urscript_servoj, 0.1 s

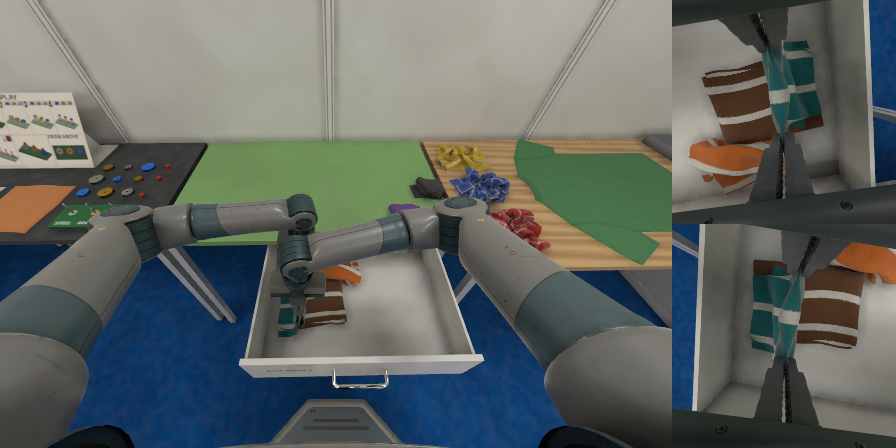R joints 68 6 -100 105 64 -80 102, 424 103 787, 0 8 -100, 2 -100 -8, 5. L joints 66 26 -90 101 65 -88 -103, 549 105 787, 0 8 -100, -2 100 8, 4. Torso joints 745. Base. Head 0 48. Camera 135 2 1468, 67 0 -75, 0 -100 0
servoj([1.1831, 0.1002, -1.7520, 1.8406, 1.1169, -1.3953, 1.7794]) # right
rq_move(246) # right
servoj([1.1532, 0.4578, -1.5756, 1.7575, 1.1428, -1.5346, -1.7960]) # left
rq_move(246) # left
set_torso([0.745])
set_base([0.000, 0.000, 0.0000])
set_head([0.0012, 0.8378])

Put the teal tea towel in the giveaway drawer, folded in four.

servoj([1.1434, 0.1817, -1.7661, 1.8746, 1.0565, -1.3236, 1.7482]) # right
rq_move(255) # right
servoj([1.1342, 0.3788, -1.6070, 1.6865, 1.1034, -1.5452, -1.7717]) # left
rq_move(255) # left
set_base([0.000, 0.000, -0.0004])
